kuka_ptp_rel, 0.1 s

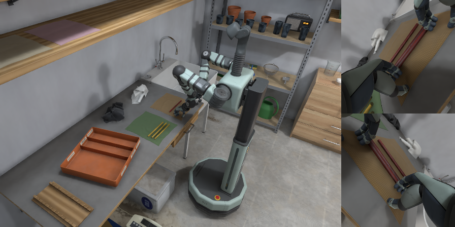R joints 99 9 46 127 60 55 18, 389 -76 864, 4 2 -100, 99 12 5, 29, tips 12 18 104, 17 60 106, 4 59 105, -10 60 102. L joints 109 -1 30 129 40 52 19, 386 87 863, 1 -2 -100, -99 13 -2, 29, tips 12 -18 104, 18 -60 105, 4 -60 105, -11 -60 102. Torso joints 795. Base. Camera -305 1377 2039, 41 -67 -62, -84 -54 3

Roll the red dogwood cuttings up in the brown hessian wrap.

R: PTP_REL {A1 0.01, A2 0.02, A3 0.00, A4 -0.01, A5 -0.04, A6 -0.01, A7 -0.05}
R: GRIP(29.4)
L: GRIP(29.6)
